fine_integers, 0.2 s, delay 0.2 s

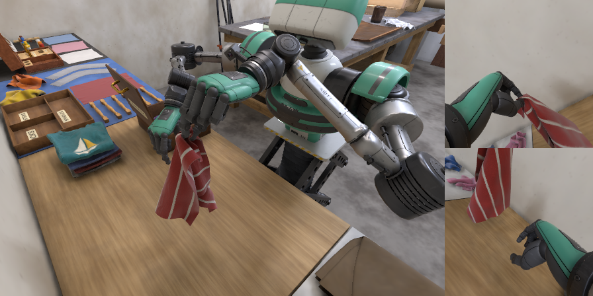R 502 -110 177, 10 23 -97, 93 32 17, 17, tips 15 25 124, 15 70 125, 6 43 74, -10 40 66, -21 39 59. L 559 85 391, 62 -1 -79, -79 1 -62, 0, tips 15 -41 122, 17 -55 124, 7 -45 63, -10 -43 56, -22 -42 51. Base. Camera 749 384 641, -51 -59 -63, -75 66 0
50207,-11021,17656,-17531,-25119,-3843,1689,1488,2455,12427,1528,6954,12516,610,4335,7404,-964,4011,6564,-2110,3878,5940,55919,8456,39106,-18333,18506,-6439,0,1522,-4093,12243,1654,-5517,12368,676,-4484,6304,-992,-4281,5591,-2194,-4164,5114,0,0,0

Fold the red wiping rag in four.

50066,-10216,18158,-18152,-24074,-4867,1790,1500,2422,12449,1513,6998,12546,649,4327,7435,-1042,4010,6631,-2084,3880,5945,56004,8500,38733,-19127,18078,-6636,5,2174,-7921,9840,2481,-1924,10016,673,-4482,6290,-1001,-4301,5559,-2125,-4134,5197,-7,-6,2
